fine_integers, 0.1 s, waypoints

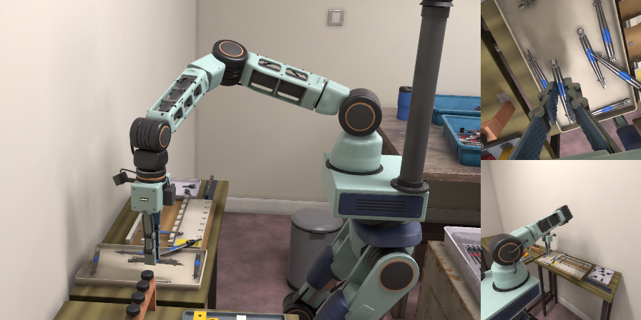R 515 279 863, 0 1 -100, -13 -99 -1, 13. Base. Camera 300 1355 1471, 2 -94 -33, -100 -3 4
51516,27948,86299,-31227,2014,-63,1281,0,0,0

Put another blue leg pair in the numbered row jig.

51375,24958,89703,-29617,10244,46,891,-4,-4,0
